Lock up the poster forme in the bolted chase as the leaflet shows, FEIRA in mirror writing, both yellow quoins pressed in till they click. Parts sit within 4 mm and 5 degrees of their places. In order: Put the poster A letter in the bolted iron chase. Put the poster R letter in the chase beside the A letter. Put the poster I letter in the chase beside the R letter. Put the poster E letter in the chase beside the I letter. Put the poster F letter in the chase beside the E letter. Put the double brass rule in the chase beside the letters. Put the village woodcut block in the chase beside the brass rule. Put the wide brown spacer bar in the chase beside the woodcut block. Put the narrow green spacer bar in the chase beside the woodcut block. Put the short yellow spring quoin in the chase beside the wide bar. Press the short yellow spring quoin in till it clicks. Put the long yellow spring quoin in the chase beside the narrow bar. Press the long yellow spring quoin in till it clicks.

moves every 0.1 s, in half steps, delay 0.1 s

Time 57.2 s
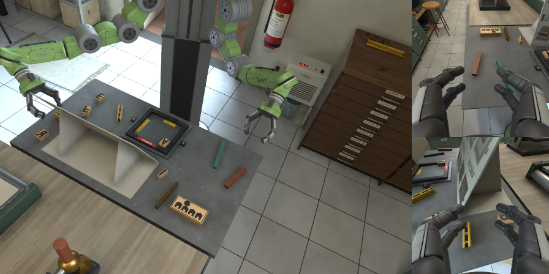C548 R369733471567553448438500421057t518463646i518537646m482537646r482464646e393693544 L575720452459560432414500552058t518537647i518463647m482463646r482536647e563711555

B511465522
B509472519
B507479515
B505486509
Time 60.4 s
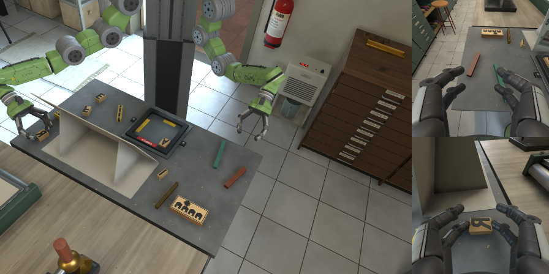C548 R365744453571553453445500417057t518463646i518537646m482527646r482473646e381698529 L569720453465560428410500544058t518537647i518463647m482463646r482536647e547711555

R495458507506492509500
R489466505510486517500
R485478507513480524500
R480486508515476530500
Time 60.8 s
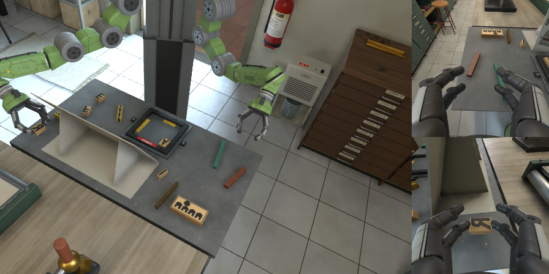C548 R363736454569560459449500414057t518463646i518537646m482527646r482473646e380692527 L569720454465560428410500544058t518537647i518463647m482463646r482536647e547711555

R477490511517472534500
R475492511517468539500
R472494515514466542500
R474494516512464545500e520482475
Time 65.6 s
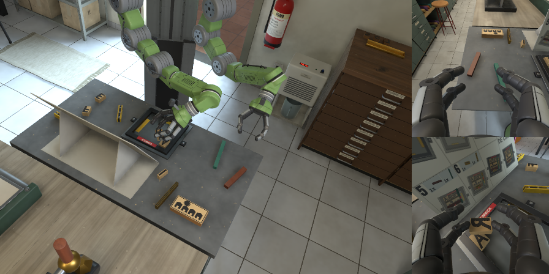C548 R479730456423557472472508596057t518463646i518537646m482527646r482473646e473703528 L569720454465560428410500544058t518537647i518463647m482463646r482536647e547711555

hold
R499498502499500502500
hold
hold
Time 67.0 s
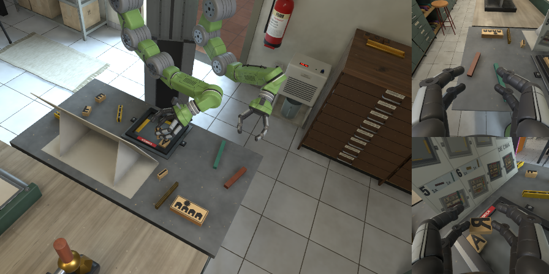C548 R479730458420552469469508595057t518463646i518537646m482527646r482473646e473705530 L569720453465560428410500544058t518537647i518463647m482463646r482536647e547711555

B502523475
B502530467
B503537460
B504543453
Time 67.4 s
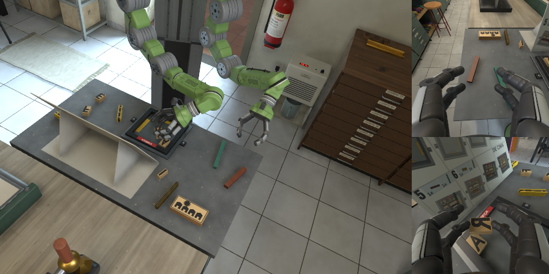C548 R478730458418552476477508597057t518463646i518537646m482527646r482473646e478705530 L568720446459560432414500551058t518537647i518463647m482463646r482536647e553711550

B505548447
B505553441
B505556438
B506560434
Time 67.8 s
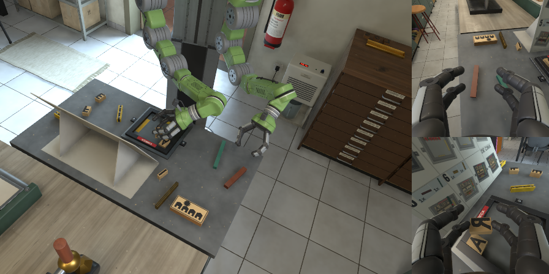C548 R478730459415552489493508599057t518463646i518537646m482527646r482473646e489705530 L565720433448560439424500565058t518537647i518463647m482463646r482536647e566711538

B507561433
B507562432
B507561432
B506560433
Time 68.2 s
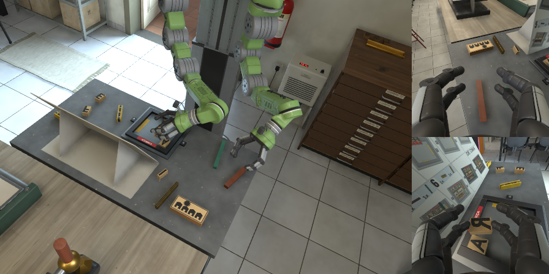C548 R479730460415552506512508599057t518463646i518537646m482527646r482473646e502705528 L558720417437560451438500578058t518537647i518463647m482463646r482536647e580711520

B506558436
B506556439
B505551443
B504546449
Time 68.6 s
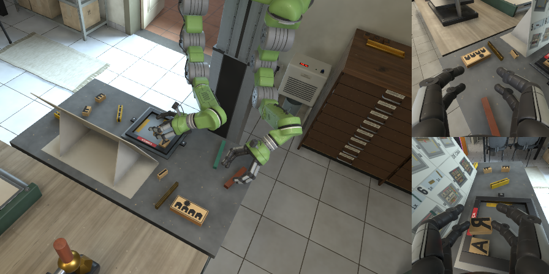C548 R478730461418552522531508595057t518463646i518537646m482527646r482473646e515705523 L548720404429560463454500589058t518537647i518463647m482463646r482536647e589711501

B503541455
B503535462
B502528469
B502520478
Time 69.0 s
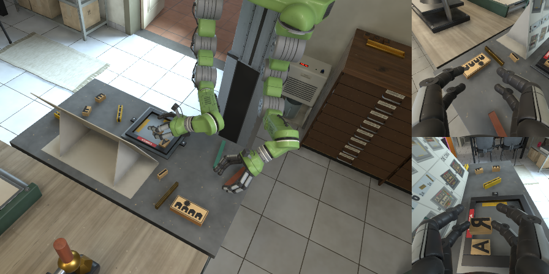C548 R478730461421552533543508590057t518463646i518537646m482527646r482473646e523705518 L541720396425560473465500594058t518537647i518463647m482463646r482536647e594711486

B501513486
B500505494
R498498506
hold
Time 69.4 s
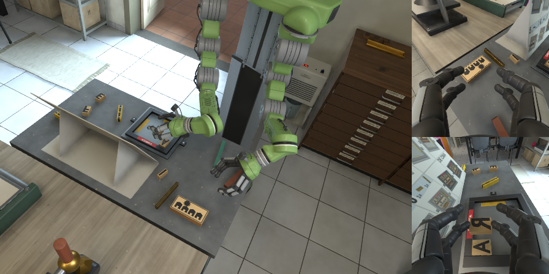C548 R478730461422552535546508589057t518463646i518537646m482527646r482473646e525705516 L538720394424560475469500595058t518537647i518463647m482463646r482536647e595711481

hold
hold
hold
R503518500
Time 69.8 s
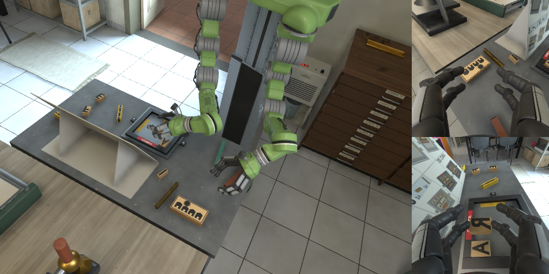C548 R478730462422552535546508589057t518463646i518537646m482527646r482473646e525705516 L538720394424560475469500595058t518537647i518463647m482463646r482536647e595711481

R503536500498498499500e502506501
R500544500e500508503
R500544503e500508500
R500536503
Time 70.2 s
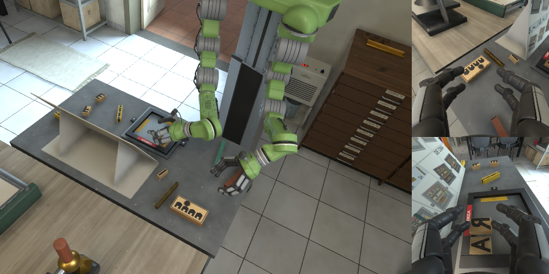C548 R478737461422553535545508589057t518463646i518537646m482527646r482473646e526706517 L538720394424560475469500595058t518537647i518463647m482463646r482536647e595710481

R502522501
R502512497
R503506492
R503504495
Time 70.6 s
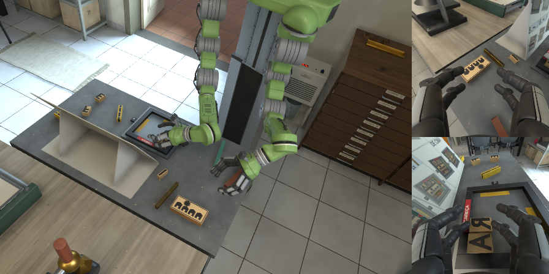C548 R479742460422552535545508589057t518463646i518537646m482528646r482473646e526707516 L538720394424560475469500595058t518537647i518463647m482463646r482536647e595711481

hold
hold
hold
Rm500504500r500495500
Rm500516500r500484500
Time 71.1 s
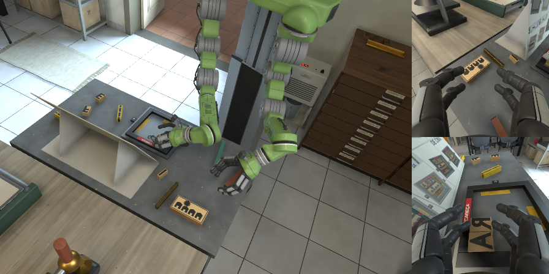C548 R479742460422553535545508589057t518463646i518537646m482529646r482473646e526706515 L538720394424560475469500595058t518537647i518463647m482463646r482536647e595711481

R500500500
Rm500512499r500485499
Rm500499500r500499500
Rm500495500r500504500
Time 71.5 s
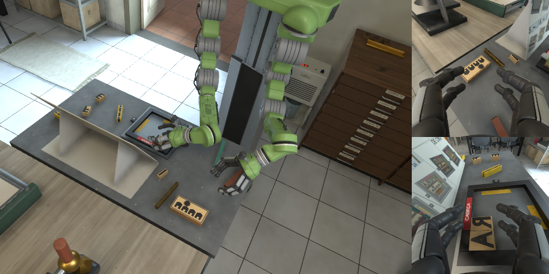C548 R479743459422553534545508589057t518463646i518537646m482543646r482457646e526706515 L538720394424560475469500595058t518537647i518463647m482463646r482536647e595711481

Rm500494501r500507501
hold
Rm500498500
hold
Rm500499500r500502500
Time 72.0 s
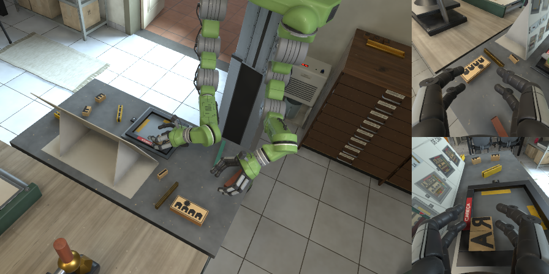C548 R479743459422553534545508589057t518463646i518537646m482536647r482464647e526706515 L538720394424560475469500595058t518537647i518463647m482463646r482536647e595711481

Rr500502499
R500496503t500497500i500503500m500503500r500497500 L497498505500502500500
R500482503t500492500i500508500m500509500r500489500 L486502510500508500500
R498466503t500487500i500513500m500514500r500484500 L474506513499516502500
R483458510497508493500t500484500i500517500m500517500r500483500 L457510519499526502500
R462462519495516487500t500483500i500518500m500518500r500483500 L444512524499536502500
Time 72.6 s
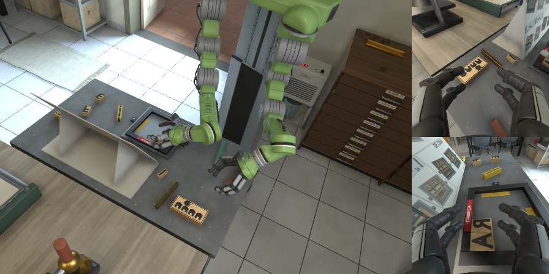C548 R479739459422553534545508589073t518455647i518544647m482544647r482455647e526706515 L535721396423560480474500597058t518537647i518463647m482463646r482536647e594710480

R439476528488526479500t500485500i500518500m500518500r500483500 L429516531500544503500
R422490533483534476500t500482500i500518500m500518500r500482500 L418520535500550503500
R412498538480540473500t500489500m500513499 L413520536500554503500
R408504543475544473500t500493500i500506500 L410522537499556504500
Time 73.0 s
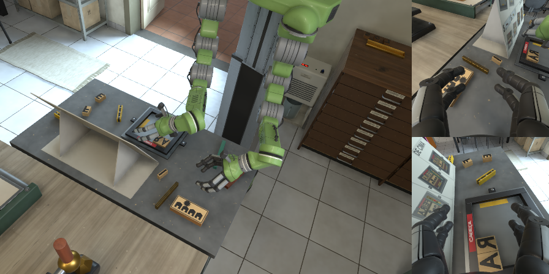C548 R468734464437566542561508579118t518433647i518568647m482568647r482432647e517700515 L521725402419559504505500600058t518537647i518463647m482463646r482536647e589708472

R411506542474548474500i500502500 L412522538499556504500
R417506537473548479500 L415520537500554503500
R425504530473550483500 L422518533500550503500
R431502525475552487500e430428502 L430516529500542503500e462476463
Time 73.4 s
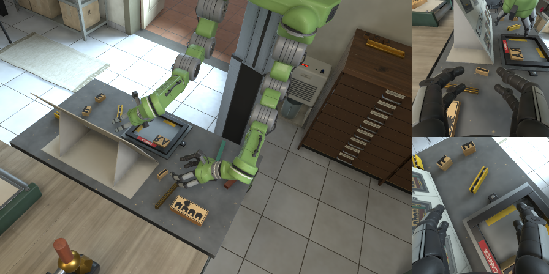C548 R450737472466583545585507553126t518426647i518574647m482574646r482426647e501692516 L502730410426556537545500589058t518537647i518463647m482463646r482536647e578701458

R440500519477554491500e434434500 L448512522500532500500e446466455
R446498518477556494500e438462500 L463506518500524500500e455460463
R456500518481556496500e443482504 L482500512500512500500
R461498517484556498500e451488507 Le492494494
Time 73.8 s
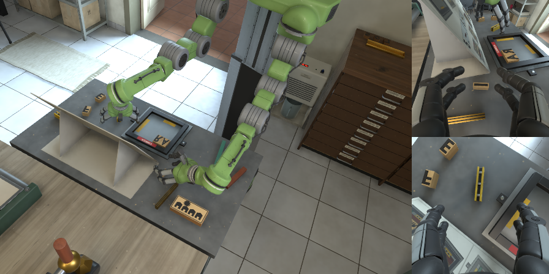C548 R437738476489592539599506514126t518426647i518574647m482574646r482426647e487681517 L490733415438555556566500575058t518537647i518463647m482463646r482536647e567693449

R467498518487556501500e459488510
R472500519489558502500e460494511 Le500496497
R476502520490558503500e465492512
R478504521493560503500e470490515
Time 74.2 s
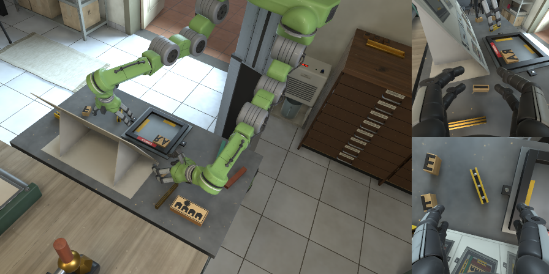C548 R429738479504595531596505471126t518426647i518574647m482574646r482426647e478678519 L489733416438555556567500574058t518537647i518463647m482463646r482536647e566693449

R482506522494560501500e472496515
R487510522497558500500e476504517
R488510524498558499500e477508515 L500498503e498498496
R490508525500560497500e477506518 Le496498495
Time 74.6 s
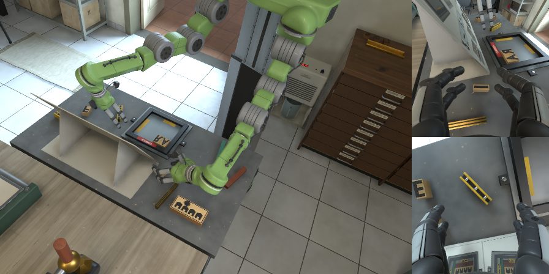C548 R426740483515596523574505433126t518426647i518574647m482574646r482426647e473678523 L489733416438555556567500574058t518537647i518463647m482463646r482536647e566693448

R493510527500560497500e479504522
R495510528502558497500e483504524
R494508530502558494500e483506524
R494506530500558493500e480508528
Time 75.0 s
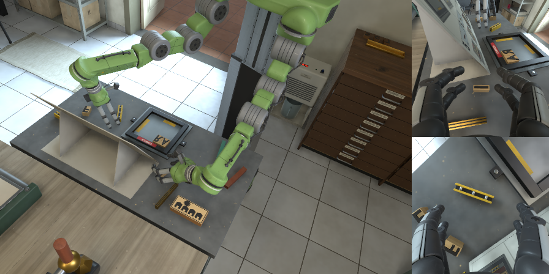C548 R424742488525596514539504408126t518426647i518574647m482574646r482426647e469679528 L489733416438555556567500574058t518537647i518463647m482463646r482536647e566692448

R492504531500558493500e484510533
R493502534500558490500e487512535
R497500539498558489500e491518540
R497496539496558488500e496516547 Le498504496
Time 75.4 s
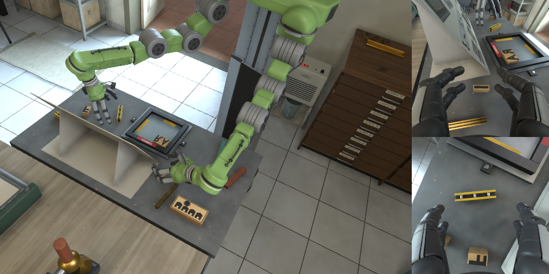C548 R422743494534594502497503400126t518426647i518574647m482574646r482426647e466681535 L489733416438555556567500574058t518537647i518463647m482463646r482536647e566692448

R498496545495558487500e501512550 Le498508496
R500492549495558487500e506518553
R501486554492556487500
R500484559490556486500
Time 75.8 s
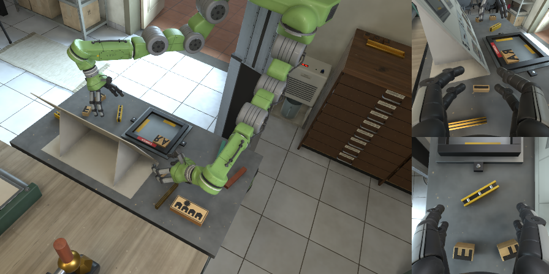C548 R421742502539590483455502411126t518426647i518574647m482574646r482426647e467685546 L489733416438555556567500574058t518537647i518463647m482463646r482536647e566693448

R499478563488556486500
R500472569485556487500e531518564
R501468574483556486500e538520564 Le497502498
R503466578482554487500
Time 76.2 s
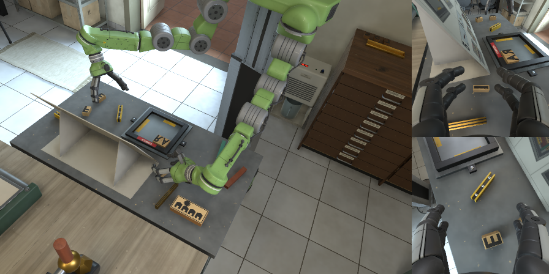C548 R421738515534584459422501437126t518426647i518574647m482574646r482426647e474688560 L489733416438555556567500574058t518537647i518463647m482463646r482536647e566693448

R505462580480554491500
R505462580479554492500e557520551
R505460582477554494500e558536543 Le498490496
R506462581478552497500
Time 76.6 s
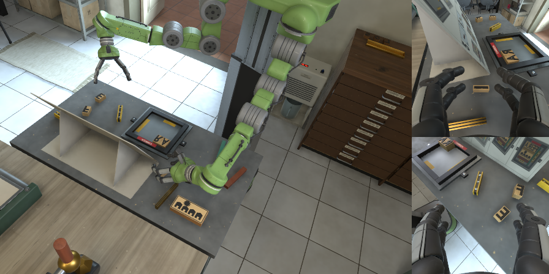C548 R420730531518575436404500473126t518426647i518574647m482574646r482426647e486691572 L489733416438555556567500574058t518537647i518463647m482463646r482536647e566694448

R507464573480548498500
R507468566483542500500
R506474551487532501500
R506482536490524500500
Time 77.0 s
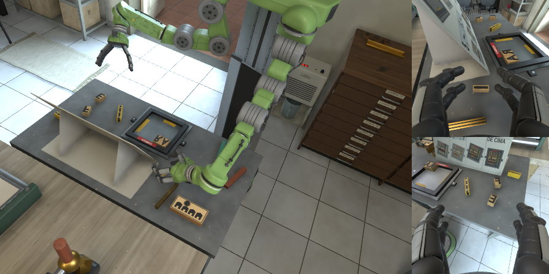C548 R421722546493564423400500510126t518426647i518574647m482574646r482426647e500696578 L489733416438555556567500574058t518537647i518463647m482463646r482536647e566692448

R503492520494512501500
R501498508
R502500501500500500500
hold
